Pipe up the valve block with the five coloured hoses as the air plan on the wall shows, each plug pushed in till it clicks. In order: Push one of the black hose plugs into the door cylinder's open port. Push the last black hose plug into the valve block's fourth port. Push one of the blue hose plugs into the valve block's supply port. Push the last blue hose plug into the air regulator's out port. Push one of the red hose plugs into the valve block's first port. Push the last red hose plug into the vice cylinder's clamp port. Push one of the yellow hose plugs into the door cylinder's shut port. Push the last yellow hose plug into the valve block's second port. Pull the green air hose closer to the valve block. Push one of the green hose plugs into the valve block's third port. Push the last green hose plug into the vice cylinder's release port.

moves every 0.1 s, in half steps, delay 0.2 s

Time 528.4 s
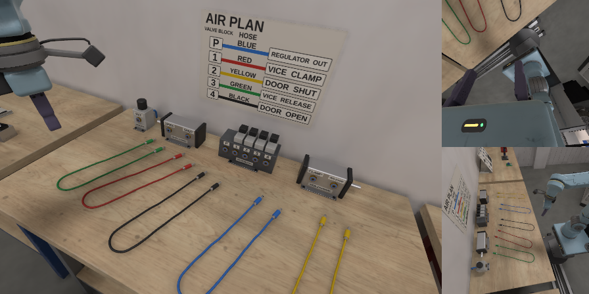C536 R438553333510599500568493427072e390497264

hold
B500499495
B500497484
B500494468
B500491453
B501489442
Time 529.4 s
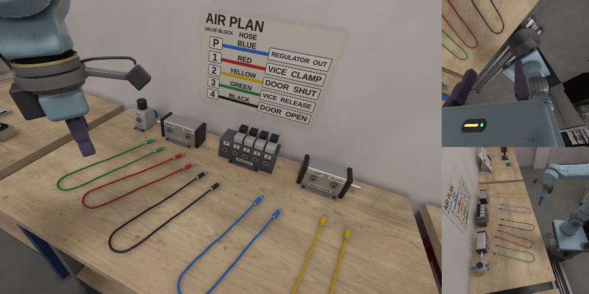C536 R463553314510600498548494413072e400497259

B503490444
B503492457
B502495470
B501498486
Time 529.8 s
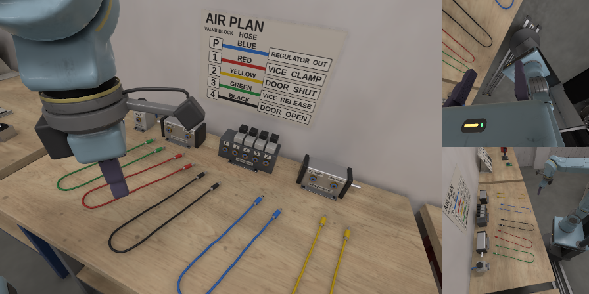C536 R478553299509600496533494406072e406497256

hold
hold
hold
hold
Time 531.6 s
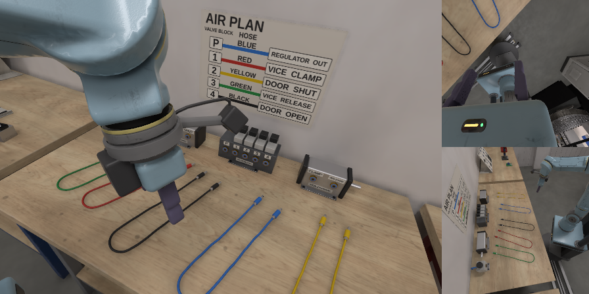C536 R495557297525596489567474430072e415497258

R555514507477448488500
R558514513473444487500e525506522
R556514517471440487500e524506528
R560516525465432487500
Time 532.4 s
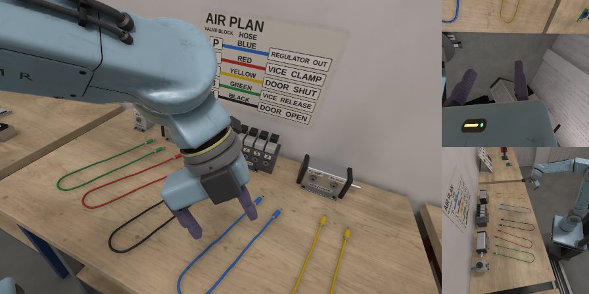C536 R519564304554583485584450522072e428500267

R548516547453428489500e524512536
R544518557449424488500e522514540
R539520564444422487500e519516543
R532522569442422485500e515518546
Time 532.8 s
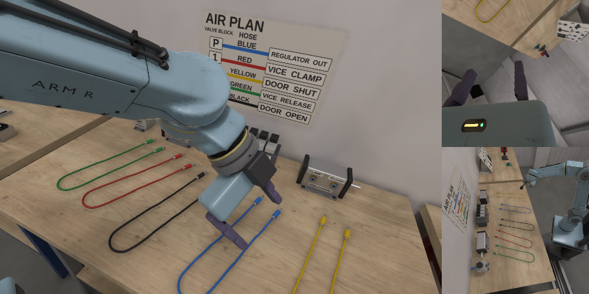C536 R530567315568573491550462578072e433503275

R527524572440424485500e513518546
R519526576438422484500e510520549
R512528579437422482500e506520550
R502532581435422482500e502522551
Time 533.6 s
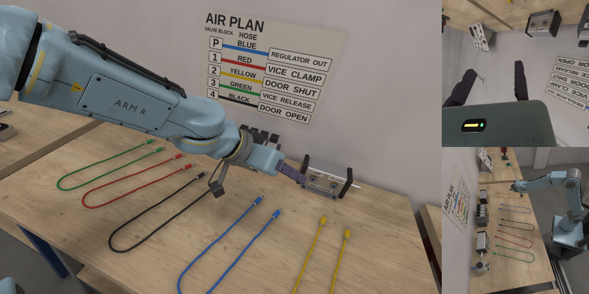C536 R535580349578558522444551565072e436512297

R466544576438424478500e485526550
R463544569440426477500e480526551
R456544564440426477500e479524547
R452546558442426477500e478524545
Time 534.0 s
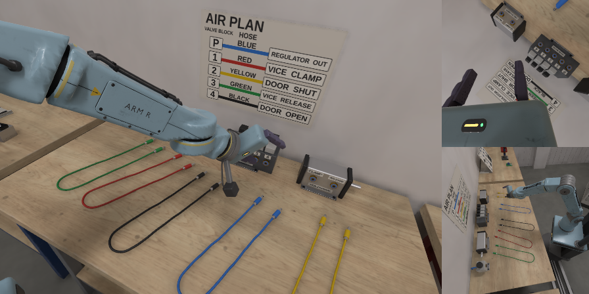C536 R528590365571560538436577497072e434518307

R451548553445430478500e478526543
R450546545449432480500e477526539
R450544536451434481500e476524535
R451544530453438481500e478522531
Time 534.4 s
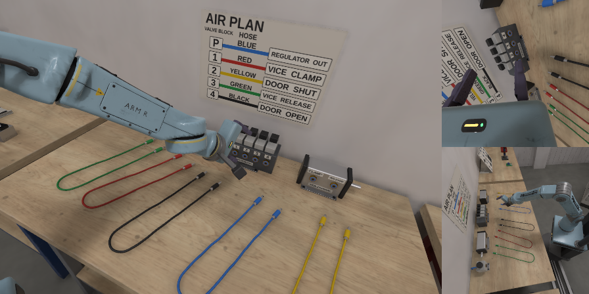C536 R517600377558567546469571436072e429523317

R450544526456440482500e478522531
R451540522458442484500e475522529
R456536515462446485500e476520525
R459534510465450487500e476520523
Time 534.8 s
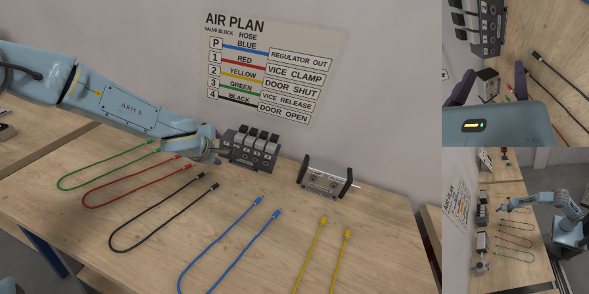C536 R507609382546576546514545412072e423528324

R461530508467454490500e478518521
R464526505472458491500e479516518
R470524502474462491500e481516516
R473520499476466493500e482514514
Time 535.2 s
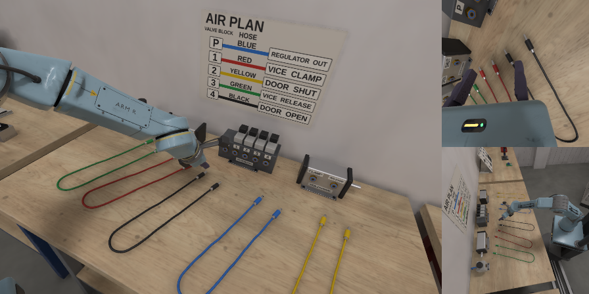C536 R498616384537583542549521415072e418532328

R477518498480470494500e484512513
R482514500483476495500
R485512499487480496500
R487508498489486498500
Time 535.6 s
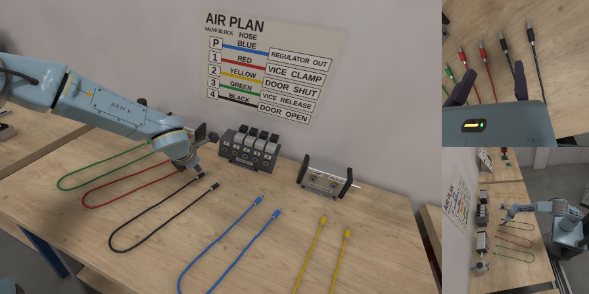C536 R493620384533587536568505427072e415535331

R491504498494492499500
R496504501498494498500
hold
R500500500
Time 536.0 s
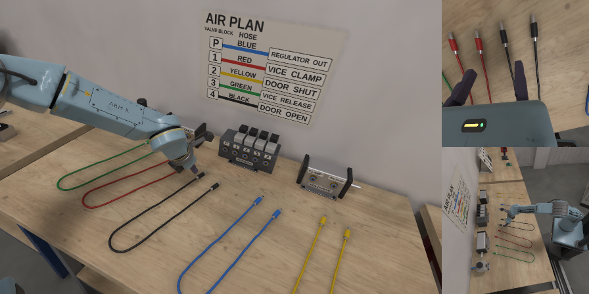C536 R491621384531589535574500433072e414535332

hold
hold
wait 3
R507518515500502500460
R512536530502504498460
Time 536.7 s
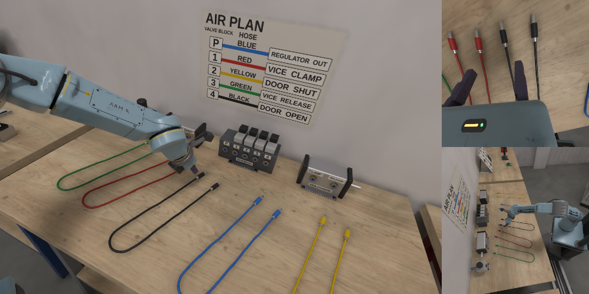C536 R491621384531588535574500433072e414535332

R516552542504504497460
R519554543504504497466
R519552535
R513542526502502498500
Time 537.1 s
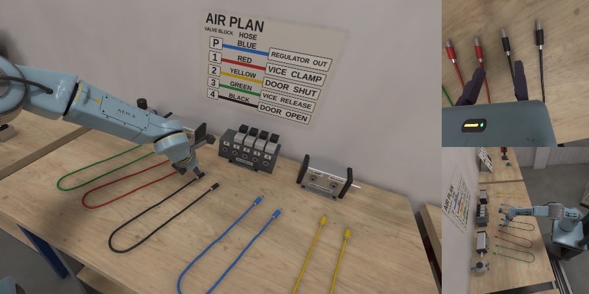C536 R494630390533588535573500431041e418545338

R511530514
R509528513
R504516507
R499506504
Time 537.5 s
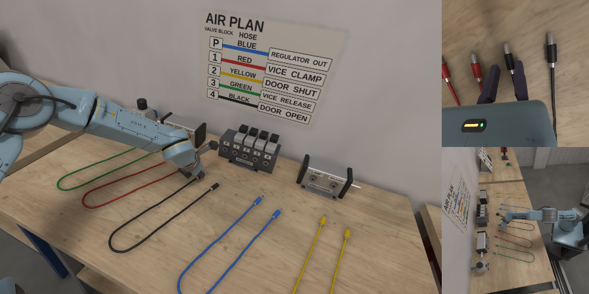C536 R497638396535587535572500430027e420552342

hold
R498500502500498500473
hold
hold
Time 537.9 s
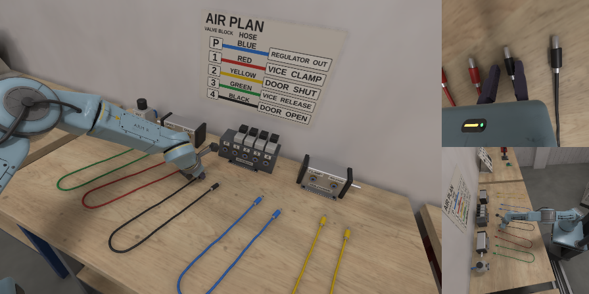C536 R497640396535587535572500430027e421553342

hold
hold
hold
R500496500
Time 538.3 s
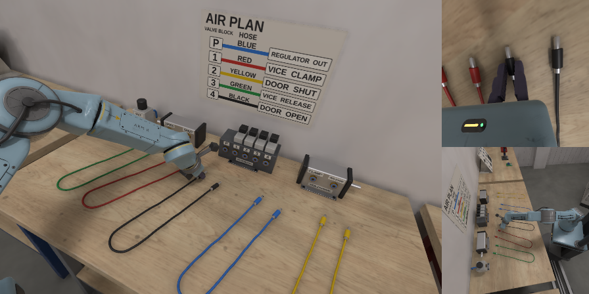C536 R497640397534587535572500431013e421553342

R495480505
R488460511500498502500
R478436521500496502500
R474422525502494502500
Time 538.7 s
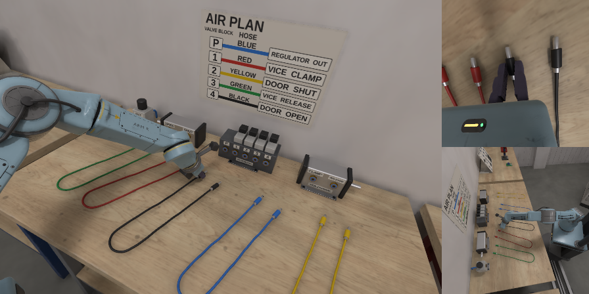C536 R496637397534587536572500431013e419551341

R464418534503490504500
R455422540503488504500
R441436551503486505500
R432450556503484505500
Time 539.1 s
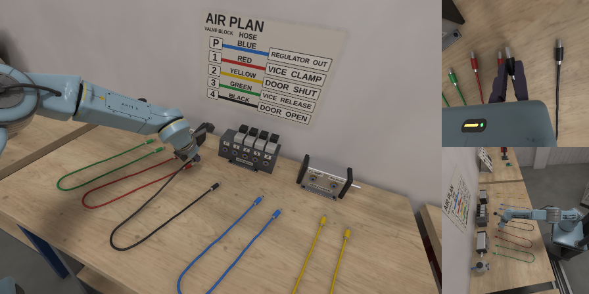C536 R489620404530587539576503436013e414544338

R426466560503482505500
R423484562504480507500
R425504564505480507500
R427520565505482505500
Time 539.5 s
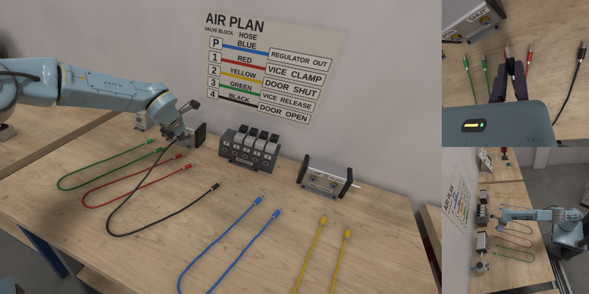C536 R474610416521587544584507446013e409543338

R438536559503486504500
R455548550503490504500
R467560541
R476562535500498502500
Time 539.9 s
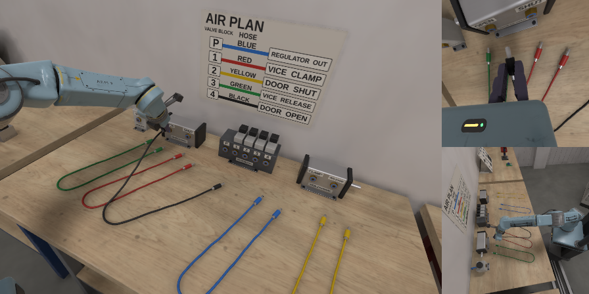C536 R459616429512587549589512457013e407550342

R483554526500498502500
R491538516
R495518507
hold
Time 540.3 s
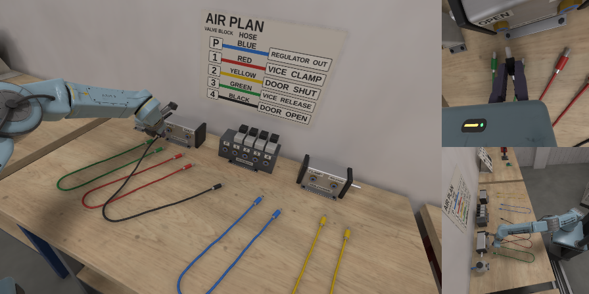C536 R455628436510586549590513458013e408559346

R500500500
hold
hold
R504500511
R509500523500498500500
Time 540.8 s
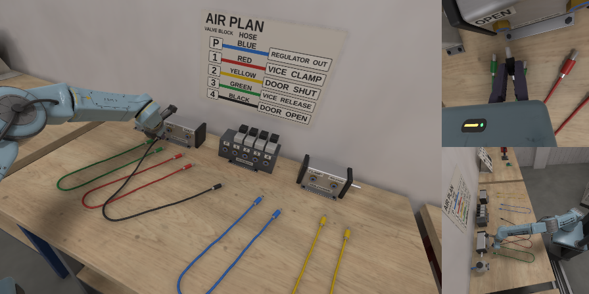C536 R454630437510586550590513459013e408560347

R509502523
R507498517
R507500515
R507500515
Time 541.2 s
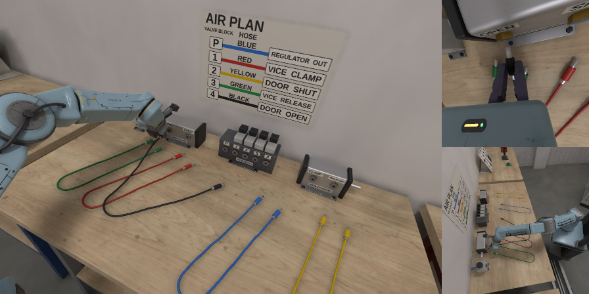C536 R456630441509586550590513459013e411564348

R507500517
R508500521
R508502521
R508502521
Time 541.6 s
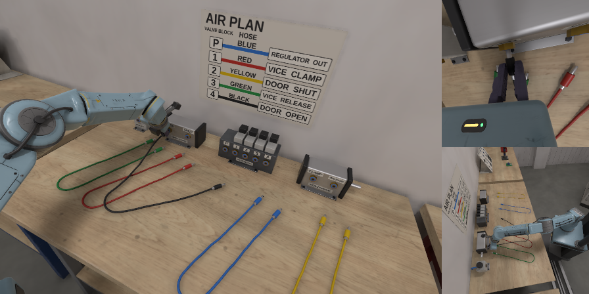C536 R457629444509586549590513460013e415569349

hold
hold
R502502508
R501502504
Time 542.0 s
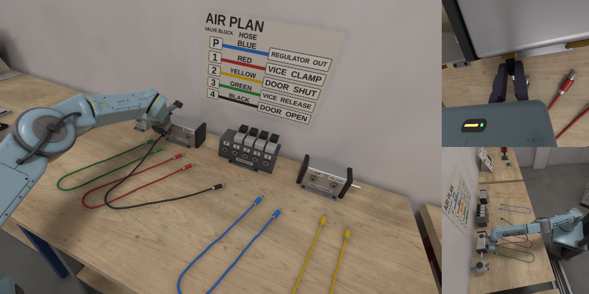C536 R458629446509587548591513460013e417572350

R498502498
R497500495
hold
hold
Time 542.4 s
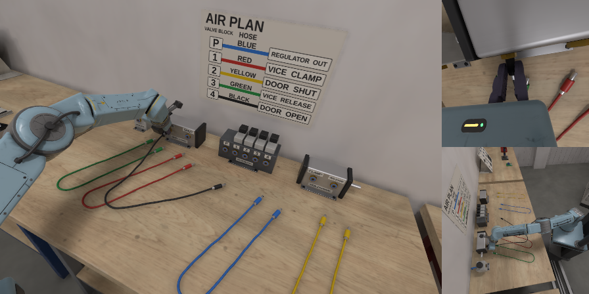C536 R458629446510586550590513459013e415570350

R499500494498500500515
R499500494498500500509
R499500496
R500498498
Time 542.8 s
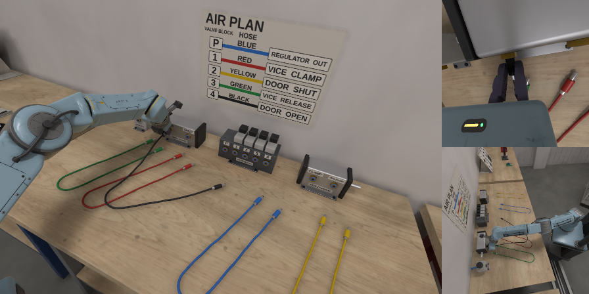C536 R458630445510586550590513459018e415570350

R500482490
R498462482
R499446464500504500500
R506448446498510498512
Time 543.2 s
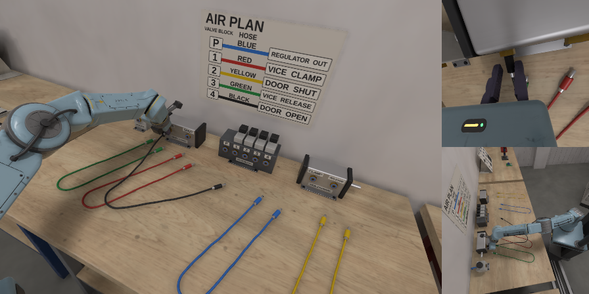C536 R458627444510586550590513459022e414565348

R522464428497520496500
R541490420497530495500
R551504416495534495500
R551504416495534495500
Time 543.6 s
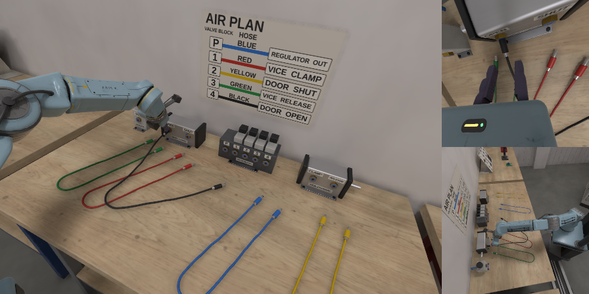C536 R461618431516587547586511450034e406552343

R551504416495534495500
R549504417495534495500
R550506415495534495500
R550508415495534493500
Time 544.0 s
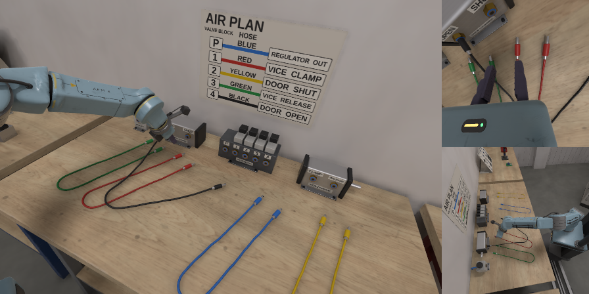C536 R472619413530587538570507429034e401547340

R547512419495532495500
R542516424495530495500
R535516440497522496500
R523514461497514496500
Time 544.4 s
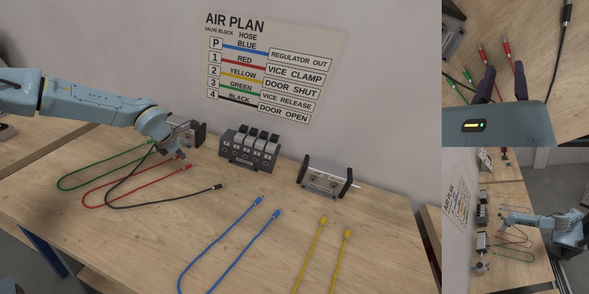C536 R483621394541587526551502414034e398546340

R512508479498508498500
hold
hold
hold
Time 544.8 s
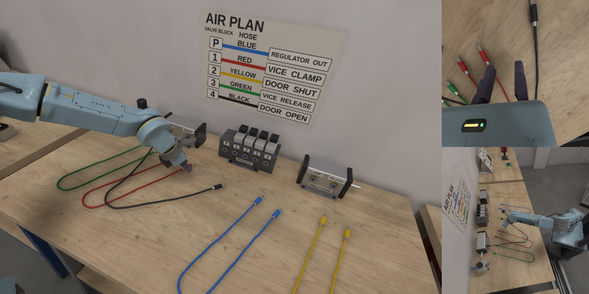C536 R487624387545587521543500409034e398547340

B502496500
B507485500
B514471500
B518461500
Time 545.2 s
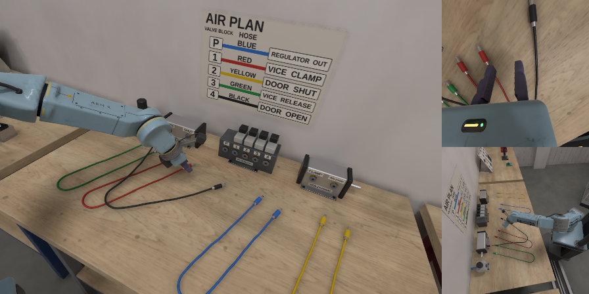C536 R489624386545587521543499410034e401547339

B518461500
B514471500
hold
hold
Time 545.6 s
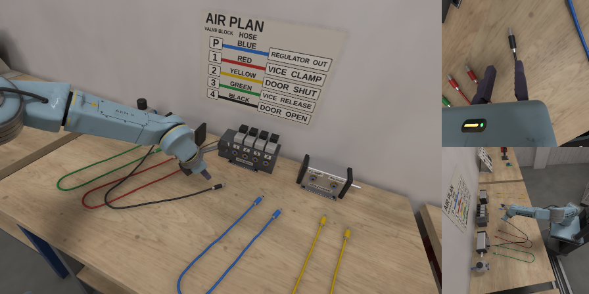C536 R505624379545587521542500409034e416547332

hold
R504500499
hold
hold
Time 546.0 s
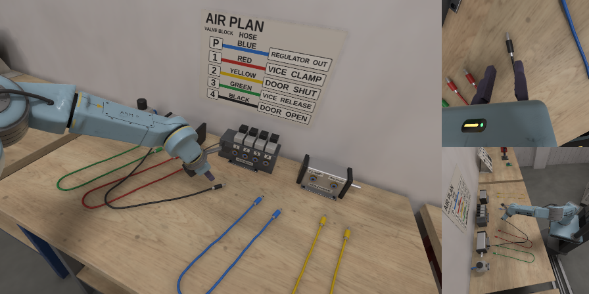C536 R505624379545587521542499409034e417547332

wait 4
R502516502
R504528501502500500500
R502522502
hold
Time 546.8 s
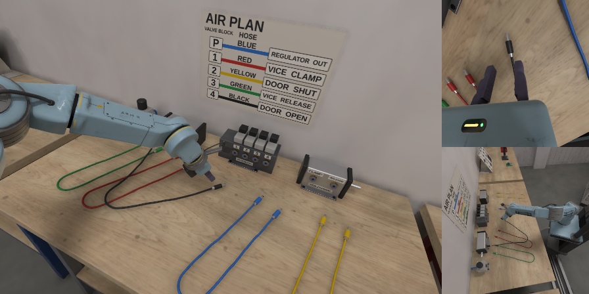C536 R505626379545587521542499409034e418549333

hold
hold
hold
R510520508500500500493
R522538516
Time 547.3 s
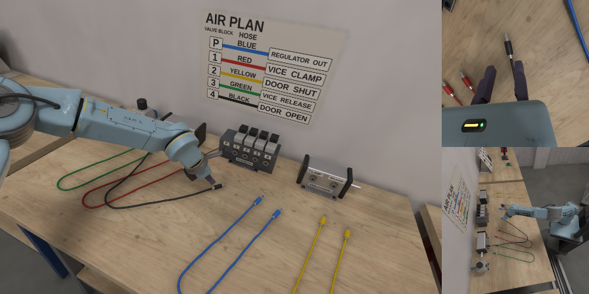C536 R505627379545587521542500409034e418549333

R524544518
R519536513500498500500
R516534509
R514530507
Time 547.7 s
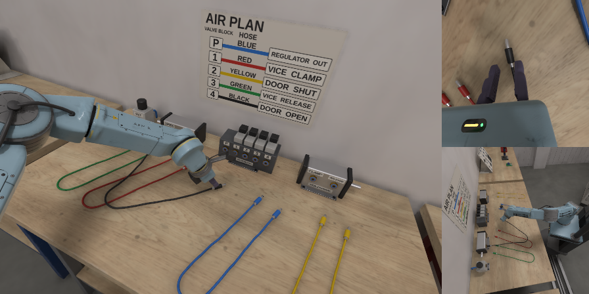C536 R509635382545587521542500409027e423555337

R507518505
R501506504
hold
R498500502
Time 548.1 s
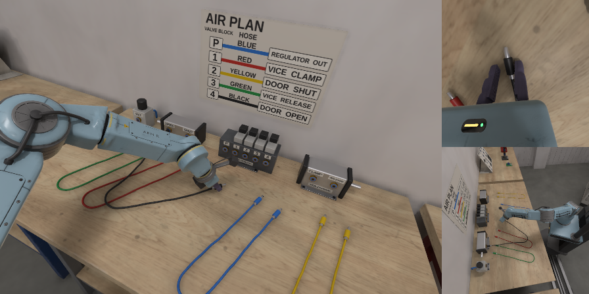C536 R512640383545587521543500410027e425559338

R498500502500500500473
hold
hold
hold
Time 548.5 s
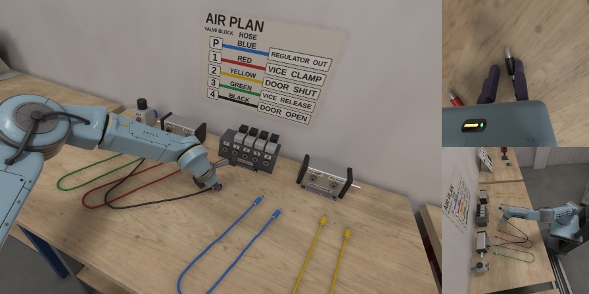C536 R511640384545587521543500410023e425559338

hold
hold
R502496500
R508478500500498500500
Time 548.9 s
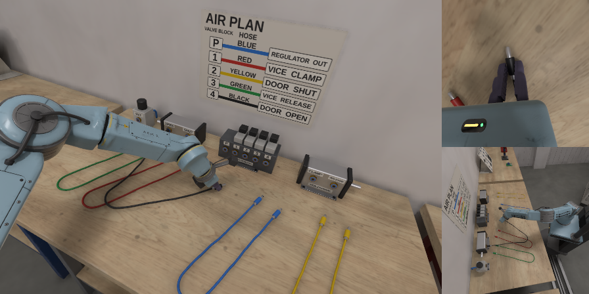C536 R511640384545587521543500410013e425559338

R517456503498494498500
R530434506495488495500
R543424510493480493500
R551442510492474491500
